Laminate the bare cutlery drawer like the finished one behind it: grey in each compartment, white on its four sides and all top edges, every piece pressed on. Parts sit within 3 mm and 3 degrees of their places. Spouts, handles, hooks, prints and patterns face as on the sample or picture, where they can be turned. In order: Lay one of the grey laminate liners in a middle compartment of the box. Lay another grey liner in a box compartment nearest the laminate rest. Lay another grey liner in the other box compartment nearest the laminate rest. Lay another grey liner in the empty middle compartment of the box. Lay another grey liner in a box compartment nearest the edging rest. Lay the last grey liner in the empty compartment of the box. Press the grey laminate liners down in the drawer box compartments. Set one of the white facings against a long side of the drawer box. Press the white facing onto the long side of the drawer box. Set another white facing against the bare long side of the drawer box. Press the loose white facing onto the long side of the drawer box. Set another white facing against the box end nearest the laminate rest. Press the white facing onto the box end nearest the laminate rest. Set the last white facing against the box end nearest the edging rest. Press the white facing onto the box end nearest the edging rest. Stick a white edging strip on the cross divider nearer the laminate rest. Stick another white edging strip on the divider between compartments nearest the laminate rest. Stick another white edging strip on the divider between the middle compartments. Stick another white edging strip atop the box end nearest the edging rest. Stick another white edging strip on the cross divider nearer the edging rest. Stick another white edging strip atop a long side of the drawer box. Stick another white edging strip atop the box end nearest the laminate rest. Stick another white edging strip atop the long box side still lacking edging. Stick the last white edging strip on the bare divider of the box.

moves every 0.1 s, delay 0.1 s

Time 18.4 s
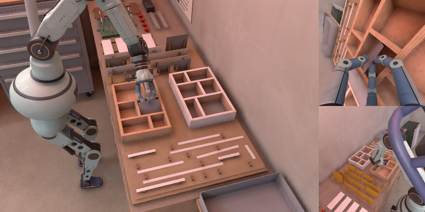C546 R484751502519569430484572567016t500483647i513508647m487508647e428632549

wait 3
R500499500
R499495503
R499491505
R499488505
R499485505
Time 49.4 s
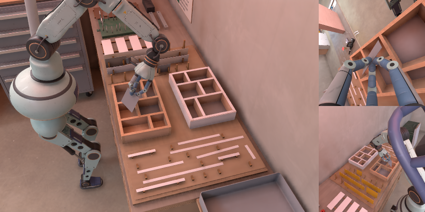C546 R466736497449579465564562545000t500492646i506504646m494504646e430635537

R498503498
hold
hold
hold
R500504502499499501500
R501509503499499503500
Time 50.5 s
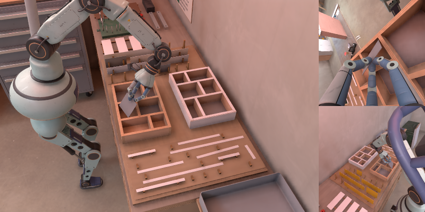C546 R465741495443576469567565537000t500492646i506504646m494504646e435641534

R497502491500517500500
R497506491500514500500
R497512493500511500500
R497517496
R497520498
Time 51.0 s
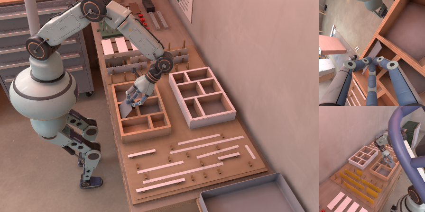C546 R463744492437576484574565519000t500492646i506504646m494504646e437645528

R498517500
R499512500
R500506500
R500502500
hold
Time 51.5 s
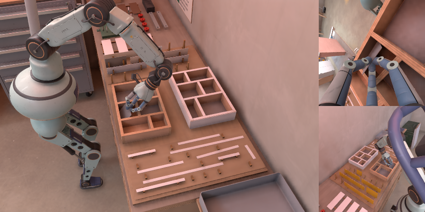C546 R462751492437576485574565519000t500492646i506504646m494504646e440649526

hold
Rt500504498i494496497m505497497
Rt500501500i499500500m501500500
Rt500498500i502501500m498501500
Rt500496500i504502500m496502500
Rt500492499i507503499m493503499
Rt500492500i507503500m494503500
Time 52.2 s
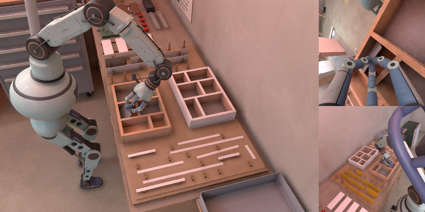C546 R462751492437576485574565519004t500489647i507506647m492506647e440648526

Rt500496500
hold
Rm499500500
Rm499500500
R501497500500501500500
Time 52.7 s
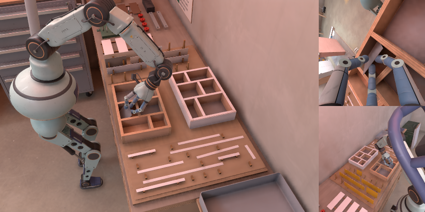C546 R462751492437576485574565519018t500483647i514509647m486508647e440648526

R503493501
R504489502
R504486502
R505484505501499499500
R506483510502495497500
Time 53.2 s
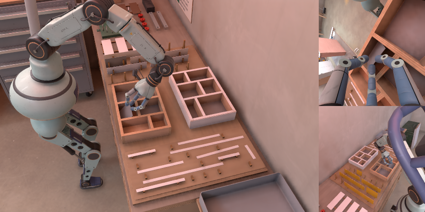C546 R464746492437576485574565518018t500483647i514509647m485509647e439647527

R508486520503489494500
R513492532505482491500
R517498540506478489500
R519499543507476488500
R519499543509475488500
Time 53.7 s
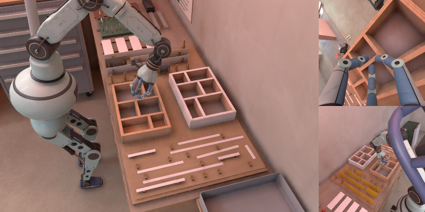C546 R472742507455586476573551545018t500483647i514509647m485508647e433637537

R518499542510476489500
R518499542511476490500
R518500541512476491500
R518500540513476493500
R518499538513477494500
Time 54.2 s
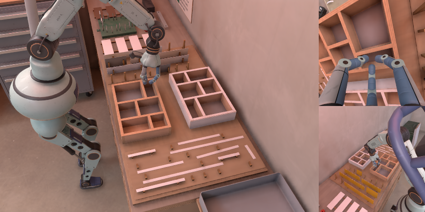C546 R483742530483596480551526582018t500483647i514509647m485508647e425629547

R518500538514476495500
R517500538514476496500
R518501538514476497500
R519501538515477497500
R519502539515477498500
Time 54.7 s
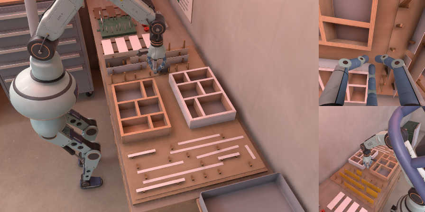C546 R493742551496600500511500599018t500483647i514509647m485508647e424629550

R520502539514477499500
R518502535512481500500
R514502527509486500500
R508501517506492500500
R503501507503497500500
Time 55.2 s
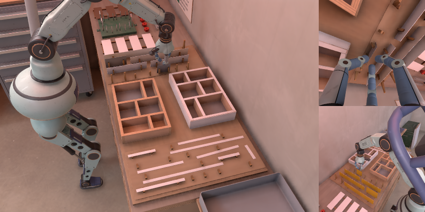C546 R502743569493598520477479595018t500483647i514509647m485508647e432636553

hold
hold
hold
hold
R499507500499500500500
R499514501499500499500
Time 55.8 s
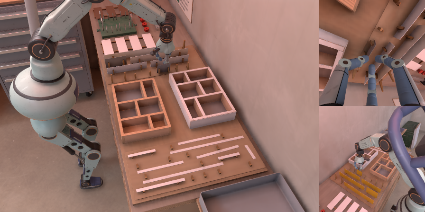C546 R503744570493598520476478595018t500483647i514509647m485508647e433637553

R500516501
R499513501
R499512501
R499510502
R500506501
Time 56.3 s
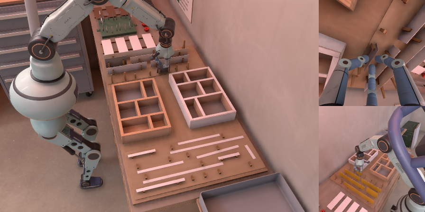C546 R502751571494598520476479595018t500483647i514509647m485508647e435640554

hold
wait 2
Rt500505500i496497500m504497500
hold
Rt500505500i496497500m504497500
Rt500505500i495497500m505498500
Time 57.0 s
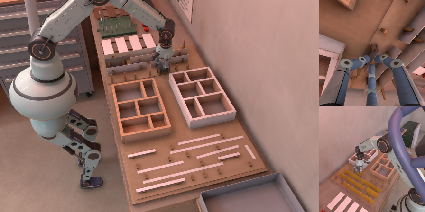C546 R502752571494598520476479595012t500487647i512507647m488507647e435640554

Rt500505500i495497500m505498500
Rt500505500i495497500m505497500
Rt500500499i499499499m505497499
Rt500503498i496497497m503497497
Rt500507496i492495495m507495495
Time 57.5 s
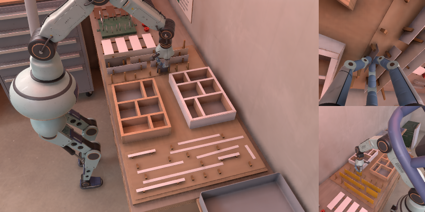C546 R502752571494598520476479595003t500491648i508505648m492505648e435640554

Rt500511495i489493493m510494493
Rm510494494
Ri489493493m510493493
hold
hold
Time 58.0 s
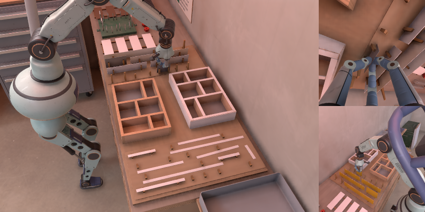C546 R502752571494598520476479595000t500492646i506505646m494505646e435640554

R501490498
R501479496
R501472494
R501470493
R502468488499502500500
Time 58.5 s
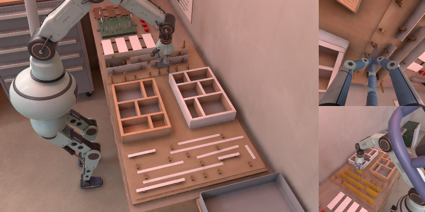C546 R503743569494598520476479595000t500492647i506505646m494504646e433637553

R501468482497505500500
R500476472494509500500
R499487463492513500500
R498495458491516500500
R498497458491516500500
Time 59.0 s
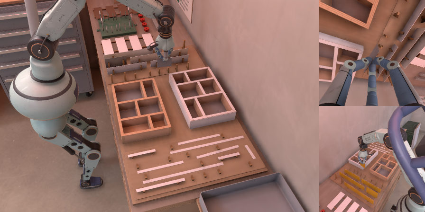C546 R502731552497599510494490599000t500492647i506505646m494504646e426630548

R498498458491516500500
R498499458490516501500
R498500458490516502500
R499501459491516502500
R499501458491516502500
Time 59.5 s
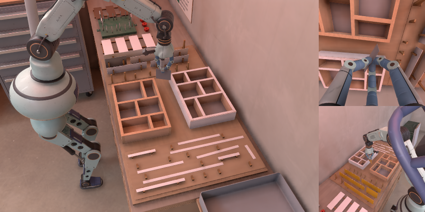C546 R501730531496600496521505598000t500492647i506505646m494504646e426630544

R499501459491516502500
R499502460491516503500
R499502460491516504500
R499503460491516504500
R499504461492515504500
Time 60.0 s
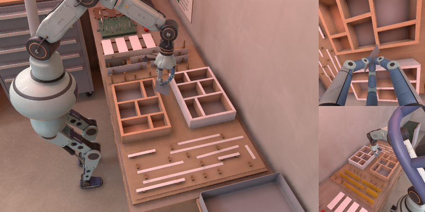C546 R500731509487598482548522585000t500492647i506505646m494504646e430634538

R499506460492515505500
R499508458492516505500
R499510457493516505500
R499512458493514505500
R499512466495511505500
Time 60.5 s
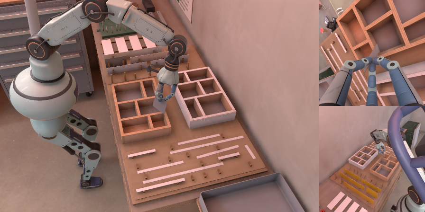C546 R498735484470592475569539561000t500492647i506505646m494504646e440649527

R500509475496508503500
R500505488
R500501497499501500500
R499500500
hold
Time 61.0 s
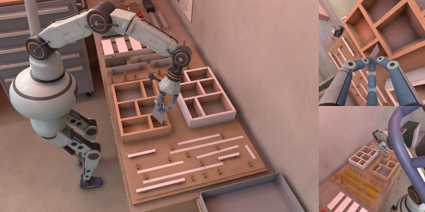C546 R498738477466590474572543555000t500492647i506505646m494504646e442654523

hold
hold
R500505501500499502500
R500510502499499503500
R500512501499502502500
R500509499500506500500
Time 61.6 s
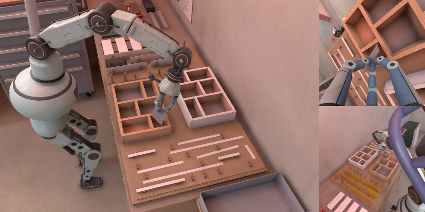C546 R498740477464589474570545555000t500492647i506505646m494504646e443656523

R499505496500512500500
R497502494500516500500
R497502494500517500500
R497502494500517500500
R497505494500516500500
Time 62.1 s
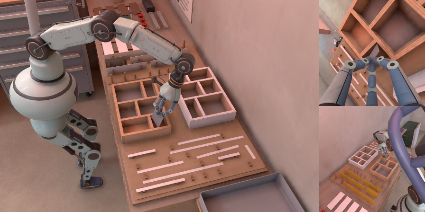C546 R497742476458589482581545538000t500492647i506505646m494504646e446663519

R497509494500514500500
R497517497500508500500
R496522499
R498518500
R499513500
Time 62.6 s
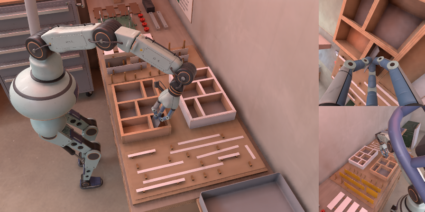C546 R495750474455589490586546521000t500492647i506505646m494504646e447670515

R500507500
hold
hold
Rt500507496i492495495m508495495
Rt500502499i497498499m503498499
Rt500499500i501501500m499501500
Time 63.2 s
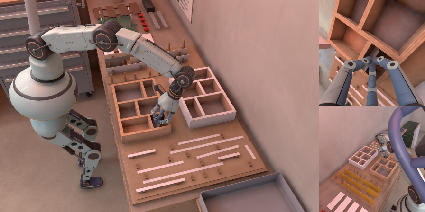C546 R495753474456589490586545522000t500492647i506505646m494505646e447670515

Rt500497500i503502500m497502500
Rt500495500i504502500m496502500
Rt500492500i507503500m494503500
Rt500494500m494502500
Rt500497500
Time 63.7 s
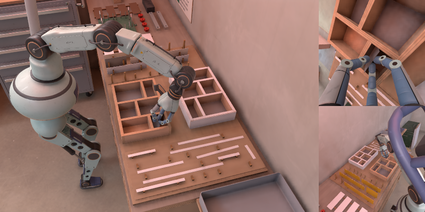C546 R495753474456589490586545522014t500483647i512508646m488508646e447670515

hold
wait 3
R500499500
R501495500
R502490501500500499500
R503487501
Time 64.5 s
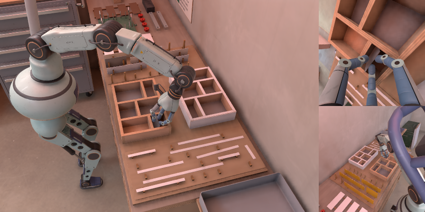C546 R495751474456589490586545522018t500483647i514509647m486508646e447669515

R502485502
R499483506500498499500
R493482513501495498500
R486487525502490496500
R480493536503485494500
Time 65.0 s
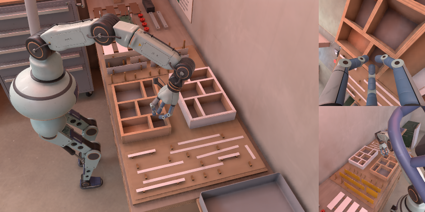C546 R494743478459591489587542527018t500483647i514509647m486508646e442656520

R477496540503483494500
R476496540503484494500
R477497539504484494500
R477497540505483495500
R476498540505484495500
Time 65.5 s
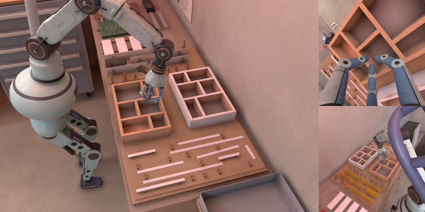C546 R484741497473595484580531552018t500483647i514509647m486508646e430636532

R476498539505484495500
R477499539505484496500
R478499539506484496500
R478499538506484496500
R478500537507483497500
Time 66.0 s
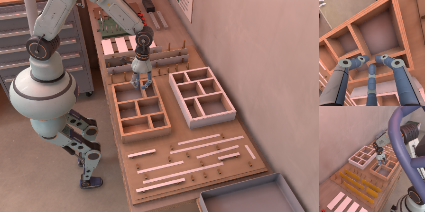C546 R471740521489598487560517578018t500483647i514509647m486508646e413620544

R478500537507483498500
R479500536507484498500
R479500537507484498500
R479500536507484498500
R479500535508484498500
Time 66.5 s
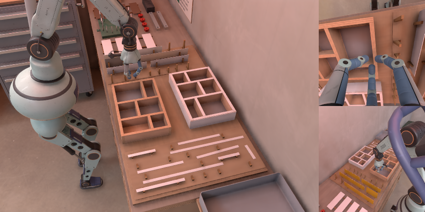C546 R460741541496600496533505594018t500483647i514509647m486508646e401614549

R480500535508484499500
R480499536508484499500
R479499537508483499500
R478500538507483500500
R478500539507484500500
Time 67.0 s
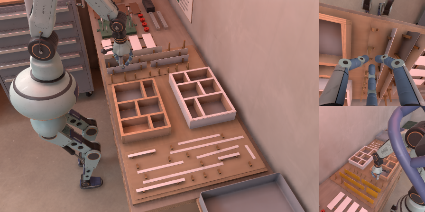C546 R448740562498600509502491600018t500483647i514509647m486508646e393612552

R478500540508485500500
R478500539507485500500
R482500532506488501500
R488500522504492501500
R494500511
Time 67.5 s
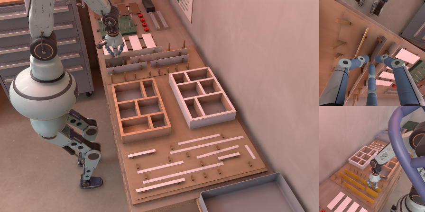C546 R438740581495598519477480595018t500483647i514509647m486508646e390611554

hold
hold
hold
hold
R500507502
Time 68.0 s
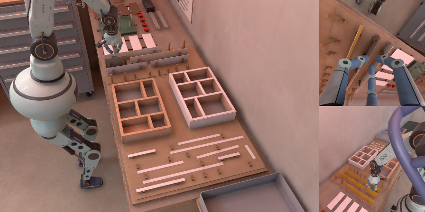C546 R437740583494598520475479595018t500483647i514509647m486508646e389611554

R500514503500500501500
R500515503
R500513502
R500511501
R500509500
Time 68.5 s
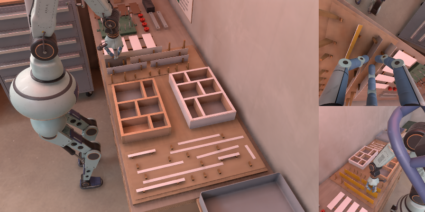C546 R437746584493598520476479595018t500483647i514509647m486508646e395613556

R500505500
hold
hold
hold
Rt500506500i496497500m504498500
hold
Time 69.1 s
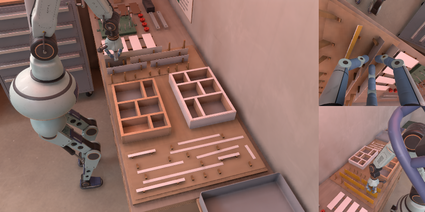C546 R437749584493598520476479595016t500484647i514508647m486508646e397614557

Rt500506500i496497500
Rt500506500i495497500m504498500
Rt500506500i495497500m504498500
Rt500504500i495497500m504498500
Rt500500499i500499499m504497500
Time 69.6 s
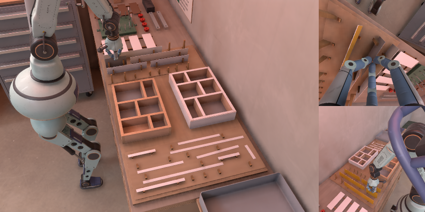C546 R437749584493598520476479595004t500491648i509506648m491506647e397614557

Rm505496500
R500501501t500504498i497497498m502498499
Rt500509497i492495497m504497497
Rt500512495i488493494m508494493
Rt500512494i487492492m511492492
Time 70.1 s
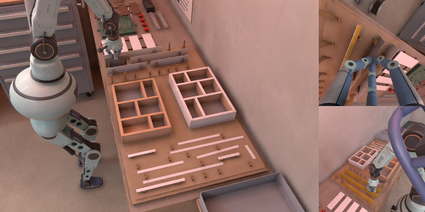C546 R437749584493598520476479595001t500492647i507505647m493505647e398614557

Ri488491492
hold
Rt500510495m510493494
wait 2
R501489497
R501478495
R501472494
R501470494
